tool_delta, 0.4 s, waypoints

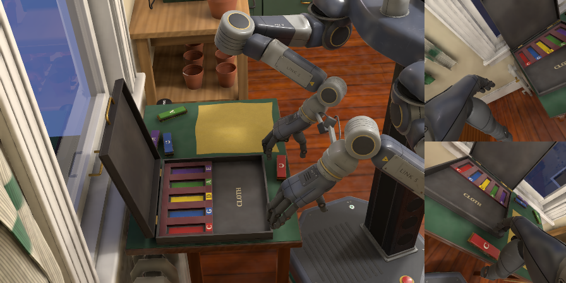R 146 1029 1109, 0 100 0, -100 0 6, 78, tips 15 0 124, 24 93 125, 6 93 125, -10 40 66, -22 39 60. L 132 888 770, 0 100 0, 99 0 15, 96, tips 15 12 123, 21 -106 124, 4 -106 125, -13 -107 122, -28 -104 102. Base. Camera 1092, -4 66 75, 100 6 0

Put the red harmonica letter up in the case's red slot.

R500502502500500501483t500512500i500488500m500488500r500500500l500500499 L500500500 B500500500
